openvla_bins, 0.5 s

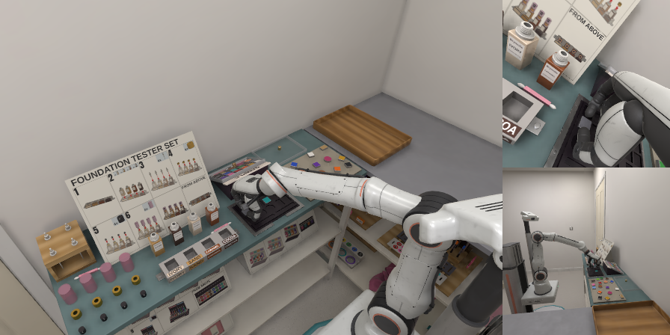R -18 161 1211, 0 73 68, -61 -54 59, 12, tips 24 43 155, 25 89 157, 9 64 90, -15 61 80, -31 59 72. Base. Camera 930, 0 -75 -66

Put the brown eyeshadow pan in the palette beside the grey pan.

145 109 124 128 126 125 21 128 129 128 128 128 128 128 128 135 128 126 137 129 126 136 128 128 128
